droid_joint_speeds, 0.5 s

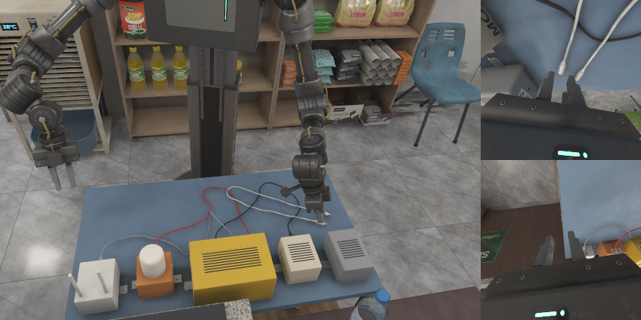R joints 39 42 -40 93 -75 -36 87, 557 -316 139, 34 16 -93, -43 91 0, 28. L joints 7 21 -3 91 -11 -96 96, 464 448 44, 4 37 -93, -99 10 0, 25. Torso joints 856. Base. Camera 1202 229 937, -73 -5 -69, -12 99 6

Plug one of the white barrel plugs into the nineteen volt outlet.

[0.00, 0.00, 0.00, 0.00, 0.00, 0.00, 0.00, 0.74, 0.01, 0.02, -0.10, -0.16, 0.04, 0.16, 0.05, 0.77, 0.000, 0.000, 0.000, 0.000]
